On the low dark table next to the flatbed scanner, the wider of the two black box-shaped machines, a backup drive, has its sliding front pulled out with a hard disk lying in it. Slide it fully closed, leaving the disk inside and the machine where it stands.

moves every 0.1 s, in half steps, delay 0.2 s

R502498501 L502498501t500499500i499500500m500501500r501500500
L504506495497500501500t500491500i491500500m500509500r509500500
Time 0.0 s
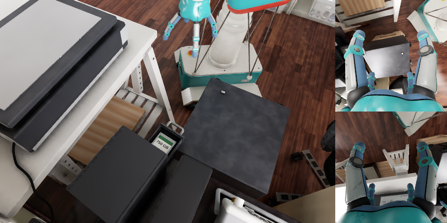C559 R488600467500600500512500401126t500427623i572500623m500572623r428500623e485557538 L520609383500600500488500599126t500573623i573500623m500427623r427500623e584530360

L506518487495500503500t500488500i488500500m500512500r512500500
L507536477492498506500t500489500i489500500m500511500r511500500
L508552469489498509500t500492500i489500500m500511500r511500500
L510560463488498511500t500494500i489500500m500511500r511500500
L510560461486498510500t500495500i489500500m500511500r511500500
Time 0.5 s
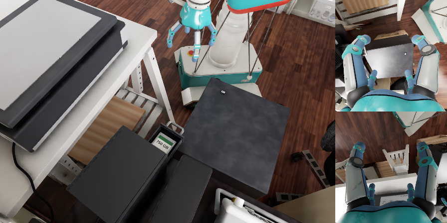C559 R488600467500600500512500401126t500427623i572500623m500572623r428500623e485557539 L522617378496600494487506599106t500560623i559500623m500441623r441500623e584529361

L510560461486498510500t500495500i489500500m500511500r511500500
L508562461486496512500t500494500i489500500m500511500r511500500
L506560460486496512500t500492500i489500500m500511500r511500500
L505560459486498510500t500492500i488500500m500512500r512500500
L503558459486498510500t500491500i488500500m500512500r512500500
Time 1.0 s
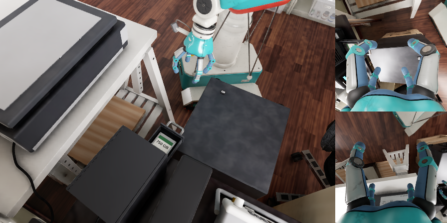C559 R488600467500600500512500401126t500427623i572500623m500572623r428500623e485557539 L524634367487597481483517597080t500551624i543500624m500457624r457500624e580533358

L501560456484498512500t500492500i488500500m500512500r512500500
L499558456484498512500t500489500i487500500m500513500r513500500
L496556455486498510500t500488500i487500500m500513500r513500500
L494552458486498510500t500487499i487500499m500513499r513500499
L494546460487498508500t500487499i488500499m500512499r512500499
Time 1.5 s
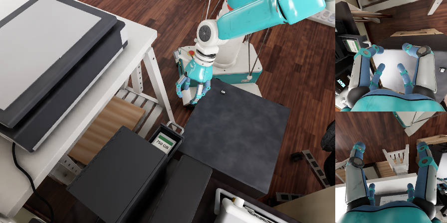C559 R488600467500600500512500401126t500427623i572500623m500572623r428500623e485557539 L523651355478592468479527594049t500536624i526500624m500474624r474500624e579548349

L490536465489500507500t500487500i494500500m500506500r506500500
L488526471492500506500t500488500i495500500m500505500r505500500
L490518478494498505500t500493500i499500500m500501500r501500500
L493512483494498505500t500492496i484500493m500516493r516500493
L495506490t500496500i498500500m500502500r502500500
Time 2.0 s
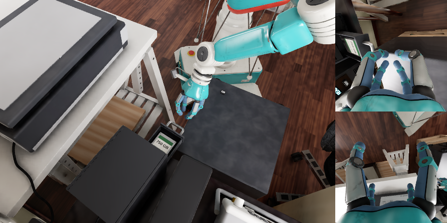C559 R488600467500600500512500401126t500427623i572500623m500572623r428500623e485557539 L521661346473588460476534591020t500518623i516500623m500484623r484500623e579561346

Lt500491496i487500493m500513493r513500493
Lt500484491i480500485m500520485r520500485
Lt500499500i499500500m500501500r501500500
Lt500505504i508500505m500493504r492500505
Li508500505r492500505
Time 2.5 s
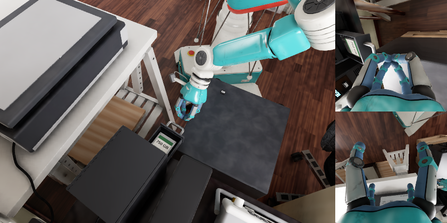C559 R488600467500600500512500401126t500427623i572500623m500572623r428500623e485557539 L520662345473587458475535590002t500508619i506500619m500493619r494500619e580563345

Lt500503502
L502496501
L502494501
Li501500500r499500500
hold
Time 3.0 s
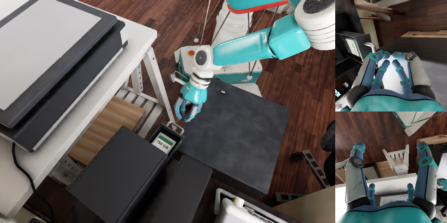C559 R488600467500600500512500401126t500427623i572500623m500572623r428500623e485557539 L520662345472587458475535590014t500514623i513500623m500487623r487500623e580562345

hold
L495502494
L492504487
L488506479
L483506476
L478504470
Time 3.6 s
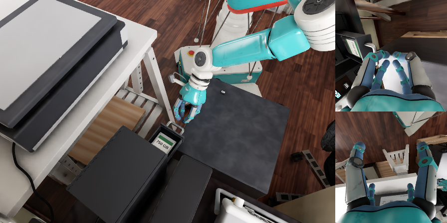C559 R488600467500600500512500401126t500427623i572500623m500572623r428500623e485557539 L519662343473587458475535590014t500514623i514500623m500486623r486500623e580564345

L475498465
L473496458
L470498455
L468498454m500499500
L470498457
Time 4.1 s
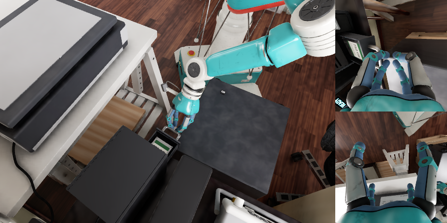C559 R488600467500600500512500401126t500427623i572500623m500572623r428500623e485557539 L512664333473587458475535590014t500514623i514500623m500487623r486500623e578568344

L473496458
L476496463
L480496471m500498501
L486498479
L490498484
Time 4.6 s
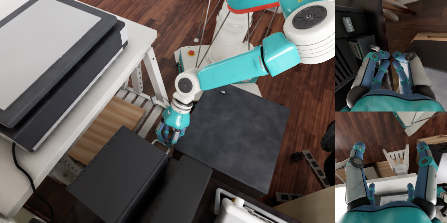C559 R488600467500600500512500401126t500427623i572500623m500572623r428500623e485557539 L505663322473587458475536590014t500514623i514500623m500487623r486500623e576573344

L493498489
L496498492
L498496493
L497496495
L495498494
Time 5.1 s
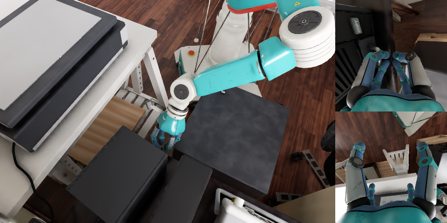C559 R488600467500600500512500401126t500427623i572500623m500572623r428500623e485557539 L502664319473587458475535590013t500514623i513500623m500487623r486500623e576574344

L495498494m500496501
hold
Li503500501
Lm500494502
L499496496i504500501
L503494503m500493503
L511492512i505500502
L519486525i503500501m500494503
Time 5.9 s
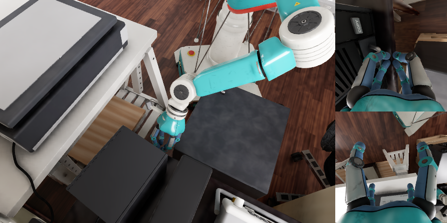C559 R488600467500600500512500401126t500427623i572500623m500572623r428500623e485557539 L502664319473587458475535590012t500514623i512500622m500488622r486500623e576574344

L526480536t500504500i504500500m500496500r496500500
L530468543t500513500i511500500m500491499r487500500
L533460548t500520500i519500500m500483499r479500500
L533452548t500525500i525500500m500476499r474500500
L534446546t500527500i528500500m500473500r471500500
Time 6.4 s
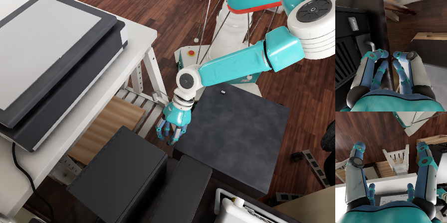C559 R488600467500600500512500401126t500427623i572500623m500572623r428500623e485557538 L508658327473587458475536590029t500521623i521500624m500478624r480500623e578563345

L530444543t500528499i529500499m500471499r471500499
L528444538t500528499i529500499m500471499r470500499
L522452530t500522500i525500499m500475499r475500499
L515464519
L508480509t500507500
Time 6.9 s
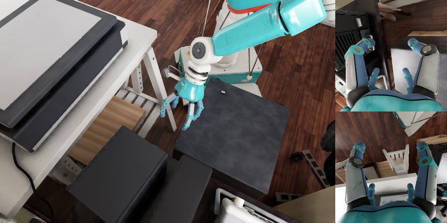C559 R488600467500600500512500401126t500427623i572500623m500572623r428500623e485557538 L516644339472587458475536590110t500562623i561500624m500439624r439500624e579543352

L503492503
L502498501
hold
hold
hold
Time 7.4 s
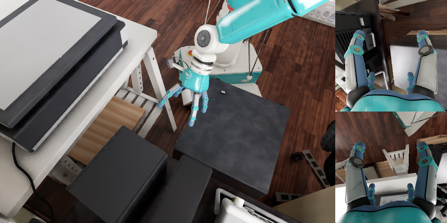C559 R488600467500600500512500401126t500427623i572500623m500572623r428500623e485557539 L517641341472587458475535590126t500573623i573500623m500427623r427500623e579540353

hold
hold
hold
hold
hold
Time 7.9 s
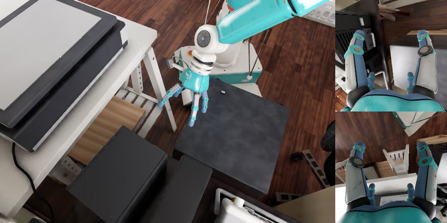C559 R488600467500600500512500401126t500427623i572500623m500572623r428500623e485557539 L517641341473587458475535590126t500573623i573500623m500427623r427500623e579540353

hold
hold
hold
hold
hold
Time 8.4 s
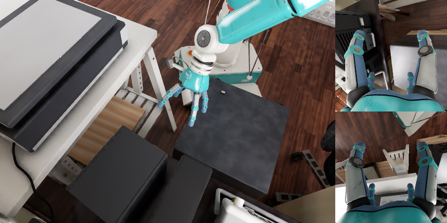C559 R488600467500600500512500401126t500427623i572500623m500572623r428500623e485557539 L517641341473587458475535590126t500573623i573500623m500427623r427500623e579540353

done
